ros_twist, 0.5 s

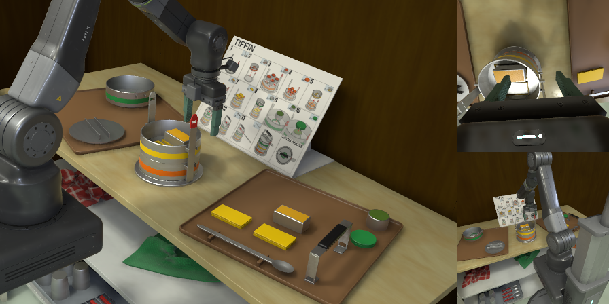R 541 -5 910, 0 0 -100, 2 -100 0, 89. Base. Camera -431 -1011 1552, 65 60 -46, 71 -69 10

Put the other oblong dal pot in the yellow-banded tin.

twist: {linear: {x: 0.022, y: -0.225, z: -0.033}, angular: {x: 0.00, y: 0.00, z: 0.13}}
gripper: {position: 0.098}
cmd_vel: {linear: {x: 0.000, y: 0.000}, angular: {z: 0.000}}
